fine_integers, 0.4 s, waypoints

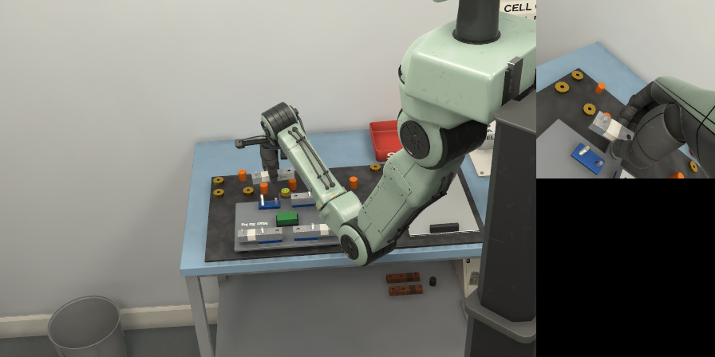R 678 -155 112, 1 0 -100, 77 -63 0, 18, tips 19 37 148, 31 74 150, 8 75 150, -13 51 68. Base. Camera -502 911 1222, 61 -54 -58, -70 -71 -8
67830,-15454,11231,28373,13459,129,1784,1927,3745,14829,3132,7396,15010,799,7482,14965,-1333,5076,6793,0,0,0

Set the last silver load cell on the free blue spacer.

68216,-10398,10089,28872,12355,46,319,2244,6776,13662,2874,5898,14479,716,6064,14365,-1331,5079,6786,-6,-1,1
